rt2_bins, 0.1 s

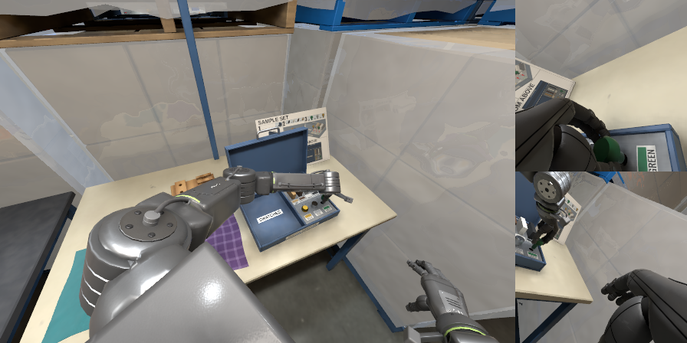R 447 -141 1003, 37 12 -92, 87 31 39, 81, tips 13 -10 103, 18 89 104, 3 90 105, -11 90 102, -24 88 86. L 642 156 898, 0 0 -100, -97 -23 0, 26, tips 13 -19 105, 20 -58 105, 6 -58 106, -8 -35 47, -18 -35 42. Base. Head 43 44. Camera 113 56 1492, 52 49 -70, 69 -73 0

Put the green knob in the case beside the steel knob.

0 128 128 128 128 128 128 0 128 128 128 128 128 128 128 128 128 128 128 128 128 128 128 128 129 128 128 128 128 220 128 128 128 128 128 128 128 128 128 128 128 128 128 128 128 128 128 128 128 128
